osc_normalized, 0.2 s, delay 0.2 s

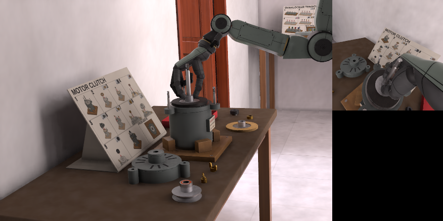R 476 326 197, -18 23 -96, 82 57 -2, 21, tips 20 34 148, 31 73 150, 8 76 150, -13 49 73. Camera -480 1599 539, 62 -75 -24, -78 -63 -7

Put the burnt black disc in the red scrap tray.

[-0.001, 0.001, 0.128, 0.000, 0.000, 0.000, 0.89, 0.000, 0.000, 0.000, 0.000, 0.000, 0.000, 0.000, 0.000, 0.000, 0.000, 0.005, -0.012]
